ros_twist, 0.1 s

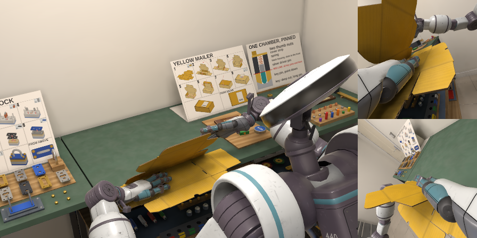R 660 -102 989, -69 68 -25, 72 62 -31, 34, tips 73 128 92, 38 177 119, 8 187 129. L 677 194 819, 4 -42 -91, -41 82 -40, 36, tips 73 -128 92, 37 -177 120, 5 -191 123. Base. Camera -561 690 1849, 80 -40 -45, -47 -88 -5

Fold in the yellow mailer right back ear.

right_twist: {linear: {x: 0.000, y: 0.000, z: 0.000}, angular: {x: -0.04, y: 0.00, z: 0.01}}
right_gripper: {position: 0.033}
right_thumb: {thumb_x: 0.000, thumb_y: 0.000, thumb_z: 0.000}
right_index: {index_x: 0.000, index_y: 0.000, index_z: 0.000}
right_middle: {middle_x: 0.000, middle_y: 0.000, middle_z: 0.000}
left_twist: {linear: {x: 0.000, y: 0.000, z: 0.000}, angular: {x: 0.00, y: 0.00, z: 0.00}}
left_gripper: {position: 0.021}
left_thumb: {thumb_x: 0.000, thumb_y: 0.000, thumb_z: 0.000}
left_index: {index_x: 0.000, index_y: 0.000, index_z: 0.000}
left_middle: {middle_x: 0.000, middle_y: 0.000, middle_z: 0.000}
cmd_vel: {linear: {x: 0.000, y: 0.000}, angular: {z: 0.00}}
